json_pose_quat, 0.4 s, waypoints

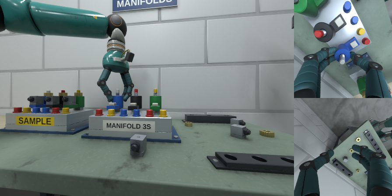R 465 -396 195, 1 1 -100, -77 63 0, 45, tips 0 -32 145, 12 30 146, -12 30 146. L 503 144 107, 0 -2 -100, -78 63 -1, 29, tips 0 23 145, 12 -23 146, -12 -23 146. Base. Head 6 0. Camera 183 9 105, 99 10 0, 10 -99 0
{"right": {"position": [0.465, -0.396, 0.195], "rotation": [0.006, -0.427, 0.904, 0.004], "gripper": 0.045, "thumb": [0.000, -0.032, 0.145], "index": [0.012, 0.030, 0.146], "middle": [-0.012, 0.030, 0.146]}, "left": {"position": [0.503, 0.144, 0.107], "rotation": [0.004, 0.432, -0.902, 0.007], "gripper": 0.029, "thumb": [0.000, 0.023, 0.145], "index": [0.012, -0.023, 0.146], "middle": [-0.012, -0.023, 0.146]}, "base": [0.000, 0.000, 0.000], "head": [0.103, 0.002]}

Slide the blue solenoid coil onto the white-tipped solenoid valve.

{"right": {"index": [0.012, 0.030, 0.147], "middle": [-0.012, 0.031, 0.147]}, "left": {"position": [0.503, 0.144, 0.106], "rotation": [0.005, 0.432, -0.902, 0.007], "gripper": 0.042, "thumb": [0.000, 0.031, 0.145], "index": [0.012, -0.031, 0.147], "middle": [-0.012, -0.030, 0.146]}, "head": [0.103, 0.000]}
